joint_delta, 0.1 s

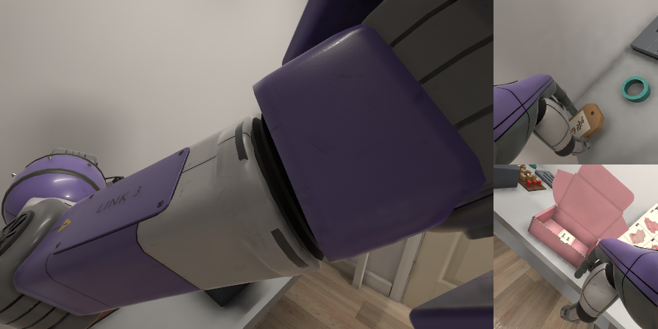R joints -8 79 15 128 72 -46 0, 380 -289 131, 0 0 -100, 82 57 0, 32, tips 15 15 124, 15 79 126, 6 43 74, -10 40 66. L joints 61 49 -30 64 32 -58 20, 583 516 62, -7 19 -98, -94 -34 0, 24, tips 15 -20 124, 15 -74 126, 6 -44 63, -10 -42 56. Torso joints 461. Base. Camera -19 330 449, 85 -35 -39, -38 -92 1

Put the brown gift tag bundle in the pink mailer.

R499499501500500499500501t500500500i500500500m500500500r500500500 L501500500499501500499485t500490498i501511498m500499499r500500500 B500500500
